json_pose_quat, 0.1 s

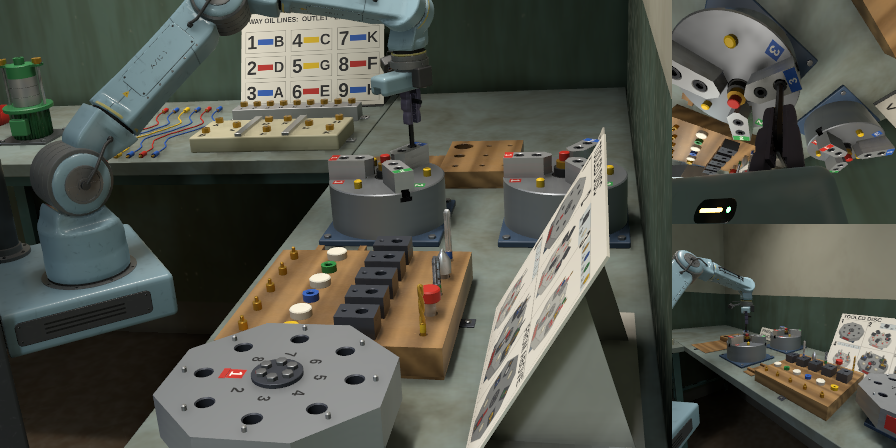R 665 -127 185, 0 -1 -100, 98 19 0, 7. Base. Camera -163 -1643 622, 37 86 -35, 90 -42 -9
{"arm": {"position": [0.665, -0.127, 0.185], "rotation": [0.005, 0.638, 0.770, -0.004], "gripper": 0.007}, "base": [0.000, 0.000, 0.000]}

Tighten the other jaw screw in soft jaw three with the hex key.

{"arm": {"position": [0.663, -0.128, 0.185], "rotation": [0.001, 0.805, 0.594, -0.001], "gripper": 0.000}}
